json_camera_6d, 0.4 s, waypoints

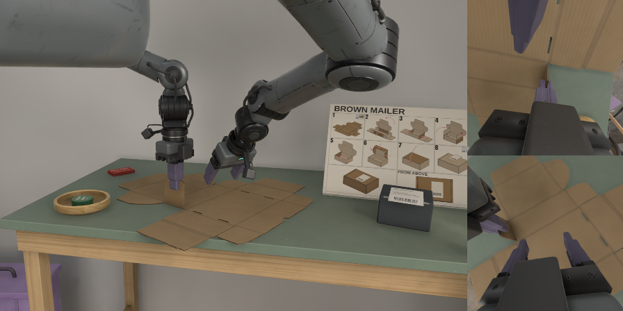R -32 54 1017, -35 61 71, 84 -13 52, 73. L -155 78 1017, -1 97 24, -59 18 -78, 2. Base. Camera 376, 2 -97 -23
{"right": {"position": [-0.032, 0.054, 1.017], "rotation": [-0.413, -0.781, 0.469, 0.841, -0.130, 0.525], "gripper": 0.073}, "left": {"position": [-0.155, 0.078, 1.017], "rotation": [0.805, 0.148, -0.574, -0.593, 0.183, -0.784], "gripper": 0.002}, "base": [0.000, 0.000, 0.000]}

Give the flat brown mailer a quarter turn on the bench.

{"right": {"position": [-0.025, 0.042, 0.939], "rotation": [-0.593, -0.658, 0.464, 0.755, -0.254, 0.604], "gripper": 0.073}, "left": {"position": [-0.159, 0.077, 1.018], "rotation": [0.546, 0.198, -0.814, -0.838, 0.122, -0.532], "gripper": 0.000}, "base": [0.000, 0.000, 0.000]}
